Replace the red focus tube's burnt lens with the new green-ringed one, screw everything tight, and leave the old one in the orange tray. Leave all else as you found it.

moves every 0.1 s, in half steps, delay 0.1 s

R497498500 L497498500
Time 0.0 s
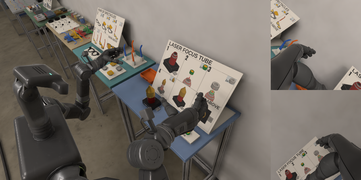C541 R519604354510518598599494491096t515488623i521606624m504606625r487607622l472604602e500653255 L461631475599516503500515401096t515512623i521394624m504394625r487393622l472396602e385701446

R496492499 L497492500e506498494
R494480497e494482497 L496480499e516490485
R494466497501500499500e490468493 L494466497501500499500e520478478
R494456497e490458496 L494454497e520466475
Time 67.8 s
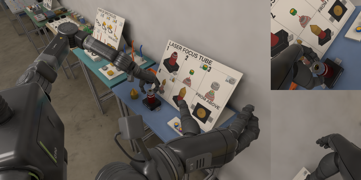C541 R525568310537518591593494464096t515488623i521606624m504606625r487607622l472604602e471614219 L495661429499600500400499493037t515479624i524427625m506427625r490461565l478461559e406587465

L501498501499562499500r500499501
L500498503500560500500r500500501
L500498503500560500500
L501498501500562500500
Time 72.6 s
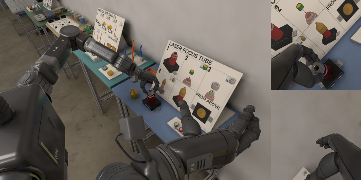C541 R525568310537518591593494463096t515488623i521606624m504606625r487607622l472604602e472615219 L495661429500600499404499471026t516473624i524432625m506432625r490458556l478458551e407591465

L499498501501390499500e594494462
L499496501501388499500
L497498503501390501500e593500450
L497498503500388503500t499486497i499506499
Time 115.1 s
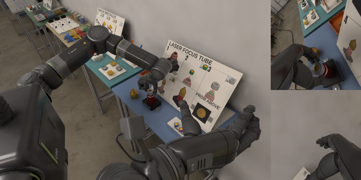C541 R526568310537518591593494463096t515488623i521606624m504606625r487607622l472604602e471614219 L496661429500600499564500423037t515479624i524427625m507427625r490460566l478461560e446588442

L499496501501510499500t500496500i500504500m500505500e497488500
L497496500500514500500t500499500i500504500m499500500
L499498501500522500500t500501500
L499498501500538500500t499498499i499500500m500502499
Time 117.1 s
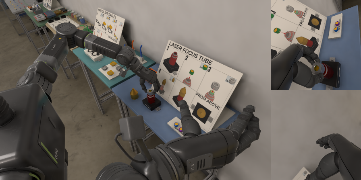C541 R525568310537518591593494463096t515488623i521606624m504606625r487607622l472604602e471614219 L495661429500600501406500534026t516473624i524432625m506432625r490458556l478459551e404588465

L500500503499566501500
L500498503499570501500
L500498503499582501500
L500500503499596501500
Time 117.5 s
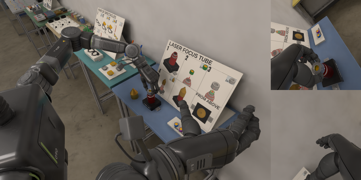C541 R525568310537518591593494463096t515488623i521606624m504606625r487607622l472604602e471614219 L495661430500600501440499580026t516473624i524431625m506432626r490458556l478459551e408593465

L500500500499604501500t498489497m500508497r500499499l500499499e587514466
L500498500499610501500
L500498500499612501500
L500500500500612503500e593506438
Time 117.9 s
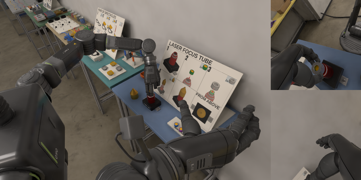C541 R525568310537518591593494463096t515488623i521606624m504606625r487607622l472604602e471614219 L495661430501600501504499600026t516473624i524432625m506432625r490458556l478458551e425597459

Re503506503 L499500499501610501500
L499498499501610501500
L499498499501612501500e559494446
L499498499501608501500
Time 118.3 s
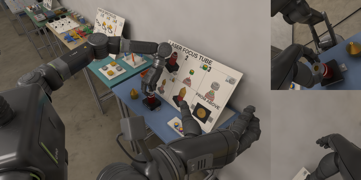C541 R526568310537518591593494463096t515488623i521606624m504606625r487607622l472604602e472615219 L496661430501600500583499556026t515473624i524432625m506432625r490457555l478458550e442598447

L499498499501570501500
L497498500501528501500
L497498500
hold
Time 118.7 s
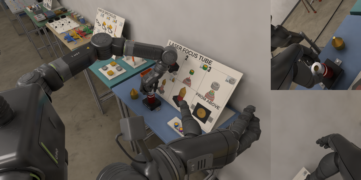C541 R526568310537518591593494463096t515488623i521606624m504606625r487607622l472604602e472615219 L496661430501600500598499517026t515474624i524432625m506432625r490457555l478458550e448596442

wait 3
L497498500
hold
hold
L497498500500496500500t500493499i500503499m500504499
L497498500500490500500t500499500i500501500m500501500
L497498500500476500500t500501500i500499500m500499500e496500504
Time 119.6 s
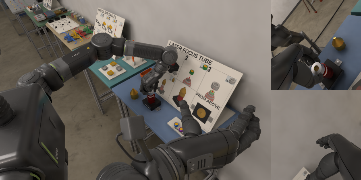C541 R526568310537518591593494463096t515488623i521606624m504606625r487607622l472604602e472615219 L496661430500600500598500520027t515474624i524433625m506432625r490457555l478458550e448596442

L497500500500456500500t500501500i500498500m500498500
L497500500500428500500t500502500i500497500m500498500
L497500503500402500500t500502500i500497500m500497500e458506540
L496498504500390500500t501503500i500497500m500497500
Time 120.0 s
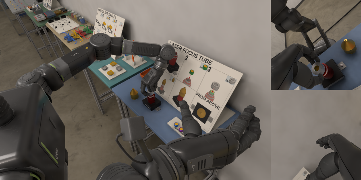C541 R526568310537518591593494463096t515488623i521606624m504606625r487607622l472604602e472615219 L496661429500600501581499558032t514477624i524430625m506430625r490457555l478458550e445598445

L497496503499388499500r500501504l501502503e427500559
L496496501499388499500l500501503
L496496501499388499500i499499500m500499500r500502507l501502506e407490556
L497498500499388499500r500501504l500501503
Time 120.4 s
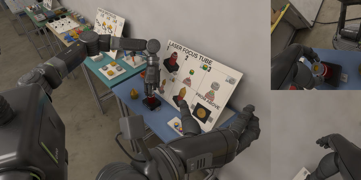C541 R525568310537518591593494464096t515488623i521606624m504606625r487607622l472604602e472615219 L495661430499600501512499599037t515479624i524428625m506427625r490459559l478459553e430598456

L499496499499390499500
L499498499499400499500r500500502l500500502e420486530
Re501500501 L499496499500412497500r500500502e439470517
L497498497501418499500r500500502
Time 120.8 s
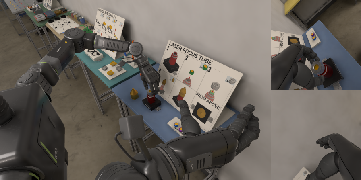C541 R525568310537518591593494464096t515488623i521606624m504606625r487607622l472604602e471615219 L495661430499600500439499579038t515480624i523427625m506427625r490460563l478460557e412595464

L497496497500428500500r500500502l501500502
L497496497499436499500r500500502
L499498499499438499500e486496503
L499500499500436500500l500501501e490512504
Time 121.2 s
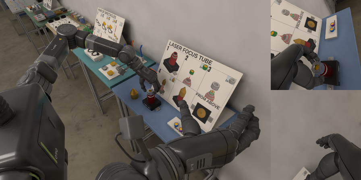C541 R525568310537518591593494463096t515488623i521606624m504606625r487607622l472604602e472615219 L495661430499600500410499543038t515480624i523427625m506427625r490460565l479460559e404589466

L499498499500434500500e500524503
L500498500500432500500
L501498501501426499500
L501498499501414499500
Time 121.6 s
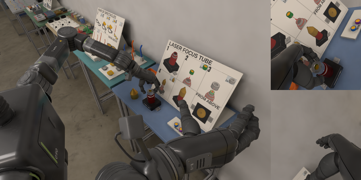C541 R525568310537518591593494463096t515488623i521606624m504606625r487607622l472604602e472615219 L494661430499600499401499489038t515480624i523427625m506427625r490460566l478461560e404593466

L501498499500404500500
L501498499500398500500e587494469
L501498499501390501500
L500498497501386501500e600496451
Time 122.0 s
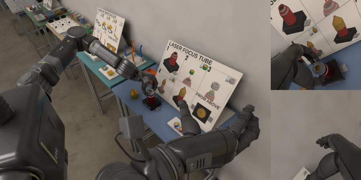C541 R525568310537518591593494463096t515488623i521606624m504606625r487607622l472604602e472615219 L495661430500600499433500426038t515480624i523427625m506427625r490460566l478461560e416592462

L499500499500388503500
L499498499500388503500e582508446
Re503502503 L497502497500390503500e573490443
L499500499500388503500e566470442
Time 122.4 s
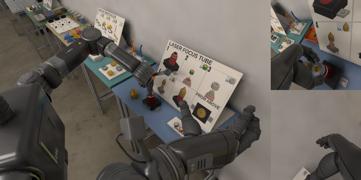C541 R526568310537518591593494463096t515488623i521606624m504606625r487607622l472604602e472615219 L495661429501600499510499401038t515480624i523427625m506427625r490460566l478461560e435593452

Re499496499 L500496500500398503500e552464447
L497496500501438501500
L497496500500480500500
hold
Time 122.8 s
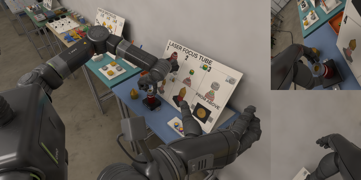C541 R526568310537518591593495463096t515488623i521606624m504606625r487607622l472604602e472615219 L495661429500600501563500423038t515480624i523427625m506427625r490460566l478461560e446588443

hold
L499498501500500500500
Lt500499500m500501500
L499500499t500495500i500504500m500505500
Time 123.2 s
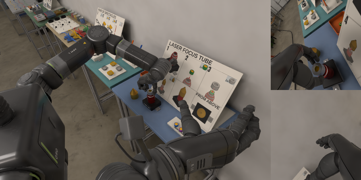C541 R526568310537518591593494463096t515488623i521606624m504606625r487607622l472604602e471615219 L495661430500600500563500423038t515480624i523427625m506427625r490460566l478461560e446588443

L499500499500504500500
L499498501500508500500t500495500i500504500m500505500
L499496501500512500500t500495500i500504500m500505500
L497498500500518500500t499500500i500504500m500501500
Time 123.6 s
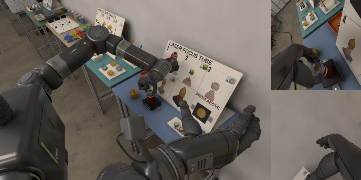C541 R526568310537518591593494463096t515488623i521606624m504606625r487607622l472604602e472615219 L496661429500600500561500421030t515476625i523430625m506431626r490460566l478461560e446588443

L497498500499528499500t500499499i501500500m500501499e490486507
L499498501499554499500t500493498i500502499m500504498r500500499l501500499
L499498501500586500500t501487497i499504499m500507498r500500497l501500497
L497498500500604500500t501484496i499507498m500508497e450480540
